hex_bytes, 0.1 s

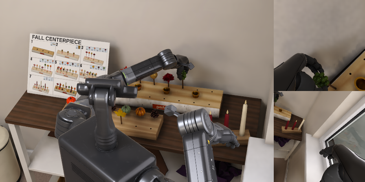R 162 987 908, 0 100 0, 72 0 69, 96, tips 15 -12 123, 21 106 124, 4 106 125, -13 107 122, -28 104 102. L 140 1303 1698, 9 98 17, -45 19 -87, 30, tips 15 -23 124, 24 -67 125, 6 -68 125, -10 -43 56, -22 -41 51. Base. Camera 1446, -4 63 77, 100 6 0

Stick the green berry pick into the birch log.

80080080080080080000080080080080080080080080080080080080080080080080280581F800800800D74800800800800800800800800800800800800800800800800800800
